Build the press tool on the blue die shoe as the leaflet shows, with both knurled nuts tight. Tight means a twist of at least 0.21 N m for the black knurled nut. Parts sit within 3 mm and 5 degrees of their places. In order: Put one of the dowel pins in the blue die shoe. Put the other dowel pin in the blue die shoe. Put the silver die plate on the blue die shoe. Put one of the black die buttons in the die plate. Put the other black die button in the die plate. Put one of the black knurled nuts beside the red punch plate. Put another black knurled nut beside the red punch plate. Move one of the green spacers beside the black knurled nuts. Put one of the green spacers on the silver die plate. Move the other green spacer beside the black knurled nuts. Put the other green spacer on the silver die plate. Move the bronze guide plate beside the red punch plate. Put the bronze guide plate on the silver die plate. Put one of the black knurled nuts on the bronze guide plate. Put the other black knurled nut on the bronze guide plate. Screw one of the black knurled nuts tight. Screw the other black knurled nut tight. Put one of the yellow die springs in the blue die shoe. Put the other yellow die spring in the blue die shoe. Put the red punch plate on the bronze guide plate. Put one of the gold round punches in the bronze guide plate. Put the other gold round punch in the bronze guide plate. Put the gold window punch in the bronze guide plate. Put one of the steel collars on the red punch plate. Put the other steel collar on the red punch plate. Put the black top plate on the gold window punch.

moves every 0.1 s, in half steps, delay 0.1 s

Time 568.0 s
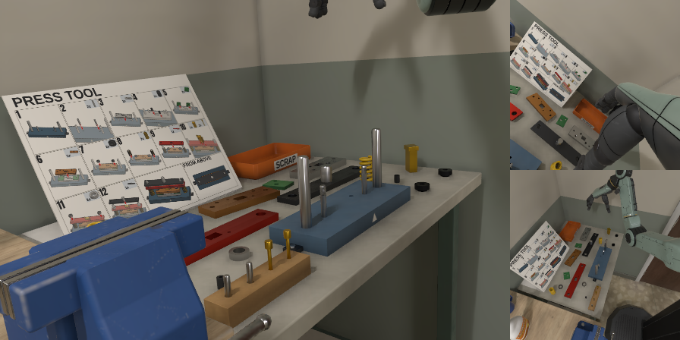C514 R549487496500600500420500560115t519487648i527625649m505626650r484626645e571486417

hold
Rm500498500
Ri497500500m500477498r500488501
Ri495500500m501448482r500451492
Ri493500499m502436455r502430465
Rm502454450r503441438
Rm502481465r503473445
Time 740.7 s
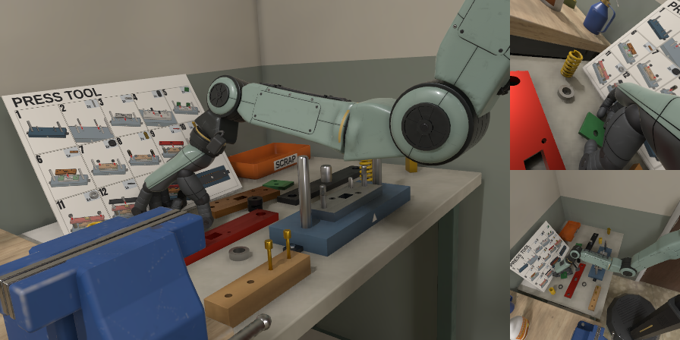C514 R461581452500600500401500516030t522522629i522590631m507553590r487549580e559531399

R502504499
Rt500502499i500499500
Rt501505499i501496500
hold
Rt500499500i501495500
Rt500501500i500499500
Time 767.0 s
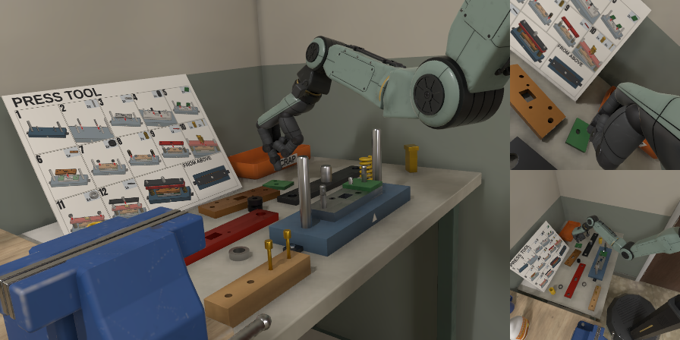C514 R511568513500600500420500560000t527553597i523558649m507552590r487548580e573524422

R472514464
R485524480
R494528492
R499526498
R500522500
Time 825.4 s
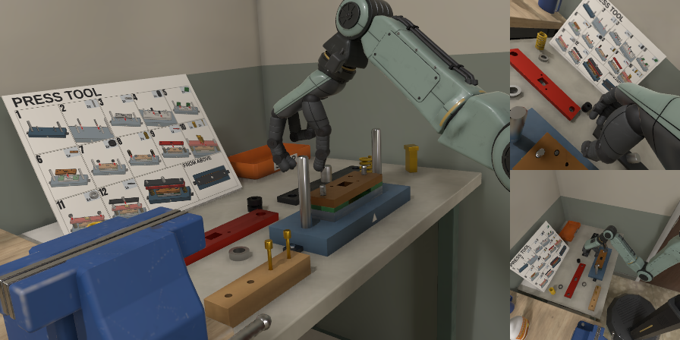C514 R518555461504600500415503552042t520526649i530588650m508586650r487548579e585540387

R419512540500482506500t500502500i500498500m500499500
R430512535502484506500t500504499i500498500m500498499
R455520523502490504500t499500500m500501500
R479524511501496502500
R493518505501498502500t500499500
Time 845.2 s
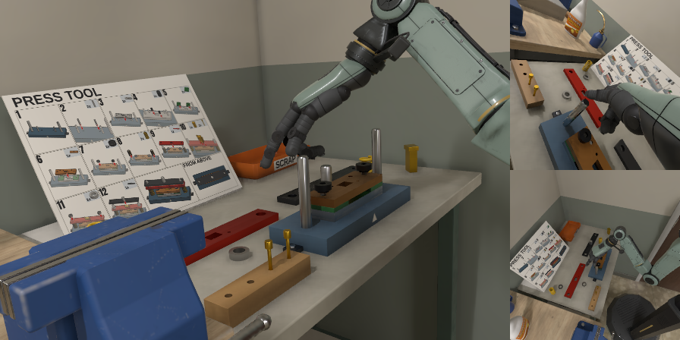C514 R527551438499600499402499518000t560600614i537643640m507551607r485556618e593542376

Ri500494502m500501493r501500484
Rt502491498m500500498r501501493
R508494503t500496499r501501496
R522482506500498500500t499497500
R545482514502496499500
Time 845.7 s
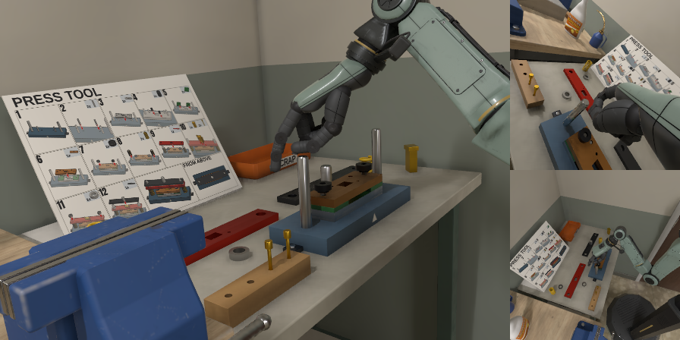C514 R527550439498600499402499518000t542595613i537632645m507548578r487545571e593542376

R570496523501494497500
R582508525499494498500
R576512523499494498500
R557518518
R532524510501498497500
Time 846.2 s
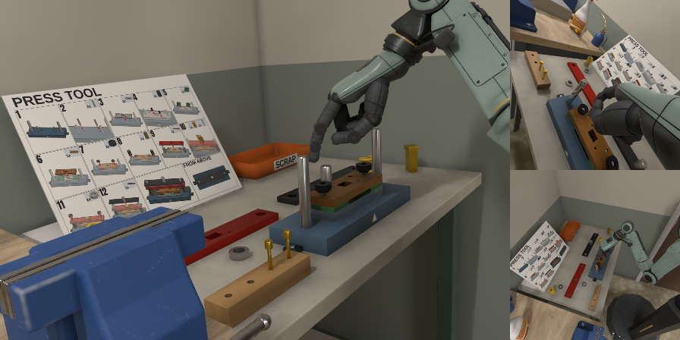C514 R545549444498600500401498513000t541593613i537632645m507548578r487545571e594542378

R515524505
R504514500
hold
R500500500
hold
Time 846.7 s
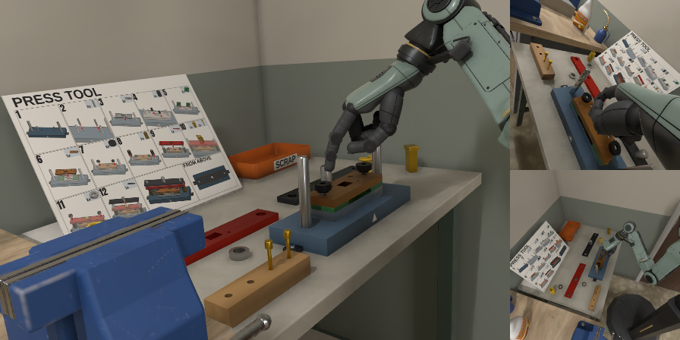C514 R550554446499600500401499512000t541593613i537632645m507548578r487545571e595542376

hold
R500516500499500498500
R500530500
R500534500
R501530497
R505516485
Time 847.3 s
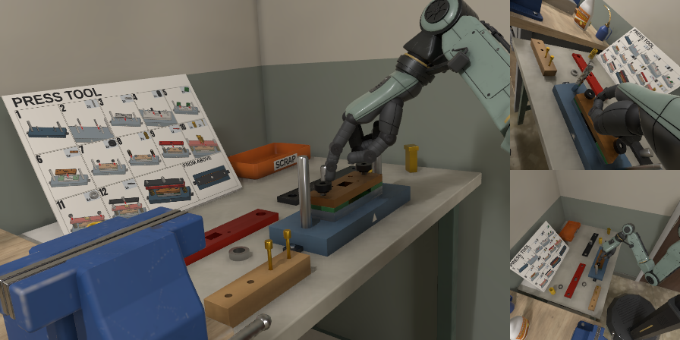C514 R550560446500600500401500512000t541593613i537632645m507548578r487545571e596542373

R508504471
R500500468500498500500
R490500470i502501500
R483500475
R479500480i503505499
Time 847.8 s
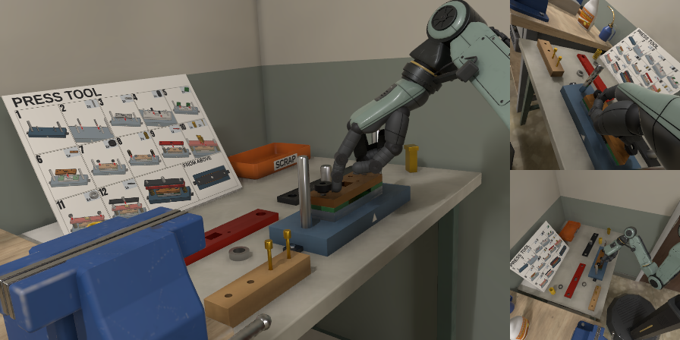C514 R550561439500600500401500512000t541593613i534626647m507548578r487545571e597542366

R476502484i504507498
R473502492i504508497
R471500503i501508497
R474498511i500509497
R479498517i499510496
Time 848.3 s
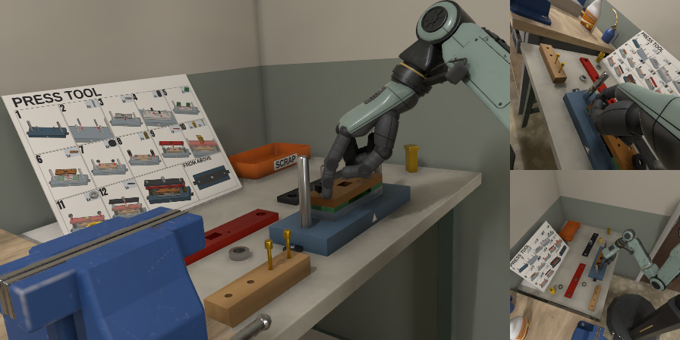C514 R544561436501600500401501511000t541593613i540627647m507548578r487545571e598542365

R486500523i498508496
R494500526i497505497
R500500526i498502499
R507500523i498498502
R514498518i499495503
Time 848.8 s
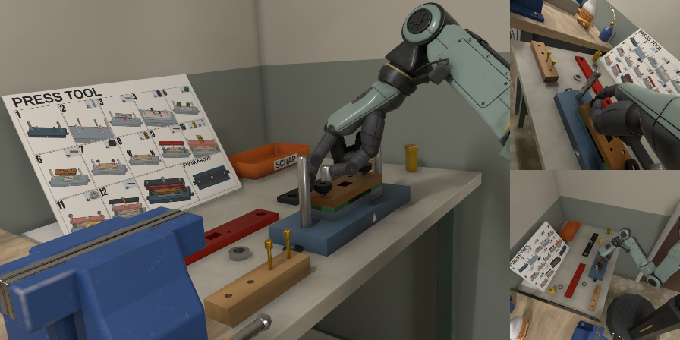C514 R541561442500600499401501511000t541593613i538639642m507548578r487545571e596542372

R520500511i500494503
R522500506i500495502
R525500498i500494503
R527500491i501492503
R521500483i502492503
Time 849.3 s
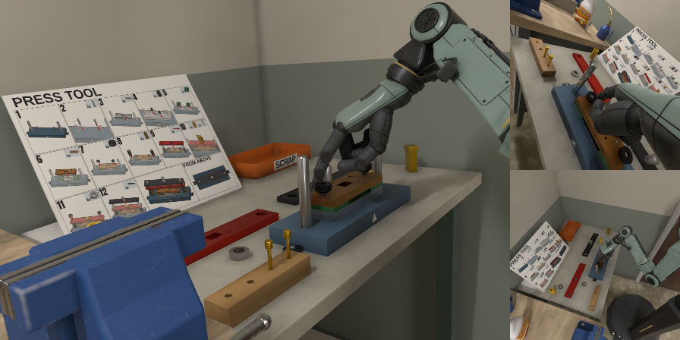C514 R546561445500600500401500512000t541593613i535638643m507548578r487545571e596542372

R514500475i503493502
R508502471i504492502
R502502467i507493502
R491504467i509496501
R481502475i506499500
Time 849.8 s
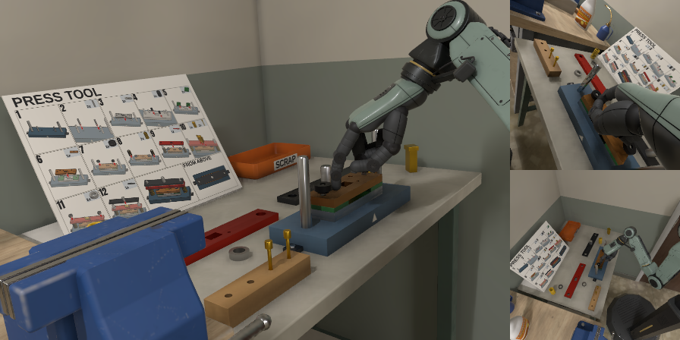C514 R550561440500600500401500513000t541593613i534625647m507548578r487545571e597542366

R479500485
R476500495i501507498
R477500503500500500500i498507498
R478498509i498505499
R479498517i498506498
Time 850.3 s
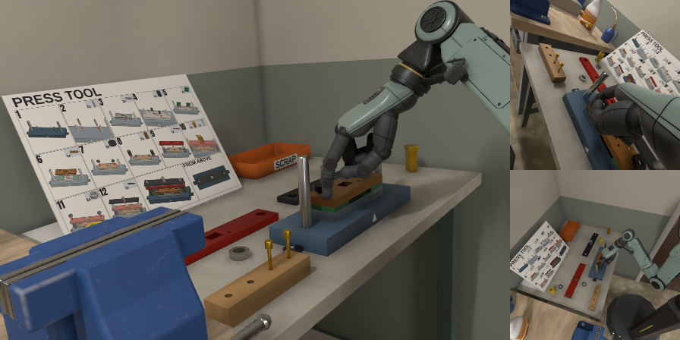C514 R544561436501600500401501511000t541593613i540625647m507548578r487545571e598542365

R484500524i497507498
R492500529i497507498
R502498527i495504499
R512500523i494500500
R517500519
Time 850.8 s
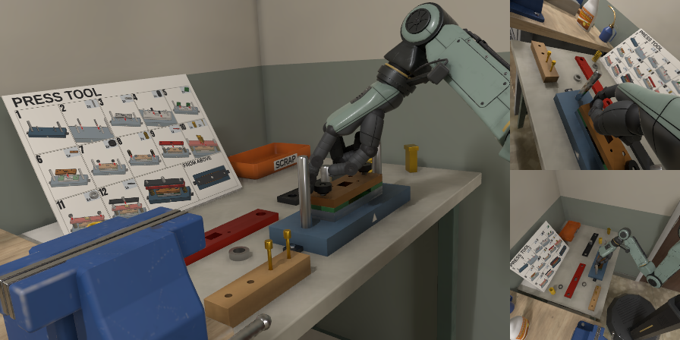C514 R541561442501600500401501511000t541593613i539636643m507548578r487545571e596542371

R521500513i498497502
R522500506i500496502
R523500499i500495502
R522500491i501495502
R519500483
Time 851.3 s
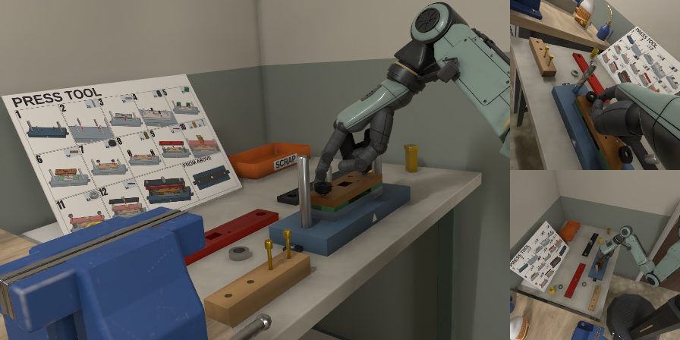C514 R546561445500600500401500512000t541593613i534635644m507548578r487545571e596542372

R514500477i502496501
R508500473i503497501
R500500470i505498500
R490502470i507500500
R481502475
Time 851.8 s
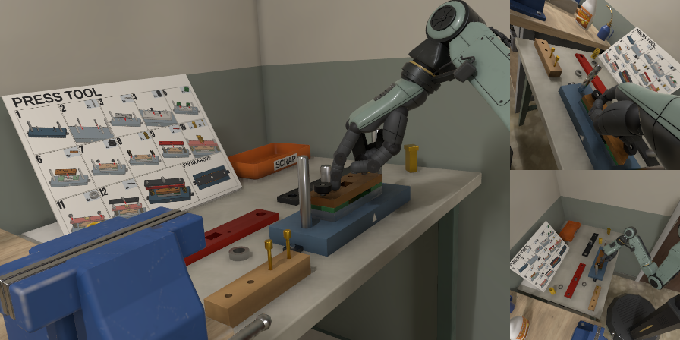C514 R550561440500600500401500514000t541593613i531627647m507548578r487545571e597542366

R477500486i507504499
R473500492i507505498
R470500501i504507498
R473500509i502508497
R479500517i501509497
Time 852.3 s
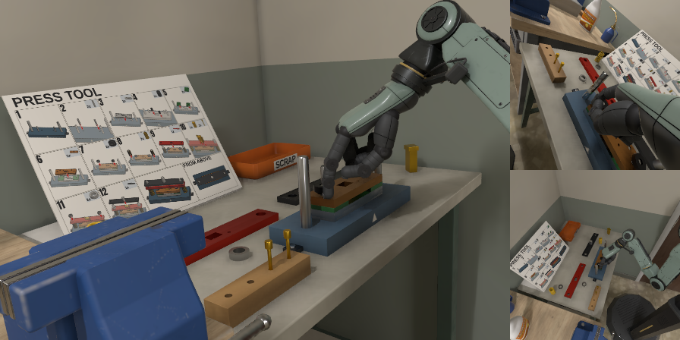C514 R544561436501600500401501512000t541593613i541625647m507548578r487545571e598542365

R488500522i500508497
R495500524i498505498
R501500523i498502499
R509500522i497500500
R514498518i496500500
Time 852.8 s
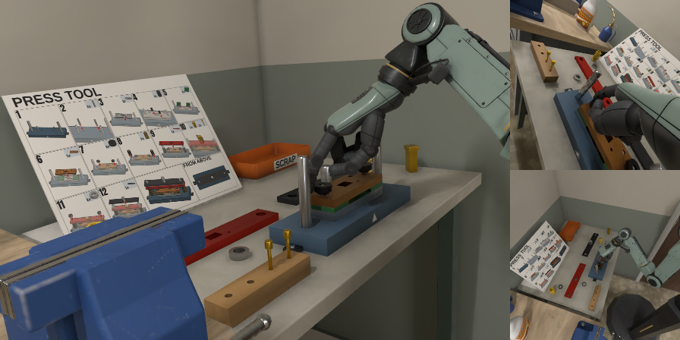C514 R541561442501600500401501511000t541593613i542637643m507548578r487545571e596542371

R510500509i495499501
Ri495495503
Ri497494503
R500500500i499495502
R503500501i500495502
